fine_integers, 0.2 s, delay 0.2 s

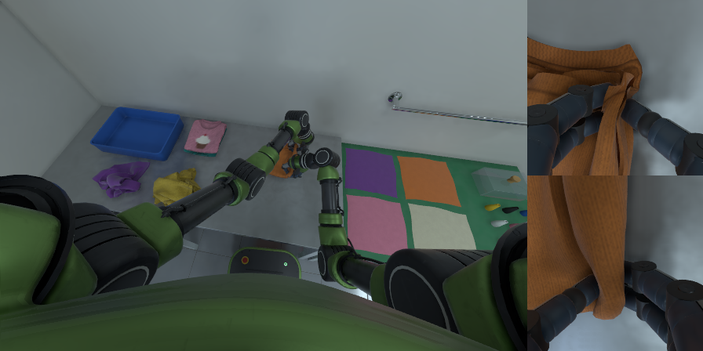R 524 -88 21, 14 16 -98, -20 -96 -19, 5, tips 0 -17 145, 12 4 147, -12 6 147. L 669 -109 22, 18 17 -97, -10 -98 -19, 4, tips 0 12 145, 12 -7 147, -12 -11 146. Base. Head 5 62. Camera 97 5 784, 47 4 -88, 9 -100 0
52395,-8789,2144,-29388,3186,-1865,458,0,-1697,14548,1152,374,14734,-1152,568,14737,66908,-10874,2156,-29421,1805,-2513,384,0,1168,14476,1151,-735,14745,-1152,-1117,14566,0,0,0,888,10828

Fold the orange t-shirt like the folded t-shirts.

52379,-8758,2412,-29407,3174,-1812,0,0,251,13697,1151,-1219,13928,-1152,-876,14005,66859,-10821,2307,-29541,1861,-2540,0,0,-431,13739,1152,792,14043,-1151,34,14132,9,-2,-2,893,10829
